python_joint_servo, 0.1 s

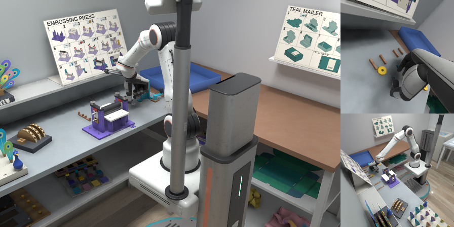R joints 14 17 111 -61 43 77, 609 -232 31, 0 0 -100, 43 -90 0, 18, tips 24 38 155, 24 95 157, 9 62 105, -14 57 94, -30 55 85. Torso joints 401. Base. Camera -752 971 889, 60 -66 -46, -73 -68 2
arm.servo_j([0.252, 0.298, 1.946, -1.070, 0.748, 1.335])
arm.gripper.move(0.018)
arm.move_thumb(0.024, 0.038, 0.155)
arm.move_index(0.024, 0.095, 0.157)
arm.move_middle(0.009, 0.062, 0.105)
arm.move_ring(-0.014, 0.057, 0.094)
arm.move_little(-0.030, 0.055, 0.085)
torso.move(0.401)
base.move(0.000, 0.000, 0.000)

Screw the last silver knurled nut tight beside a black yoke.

arm.servo_j([0.250, 0.338, 1.947, -1.110, 0.741, 1.415])
arm.gripper.move(0.019)
arm.move_thumb(0.023, 0.038, 0.155)
arm.move_little(-0.029, 0.056, 0.084)
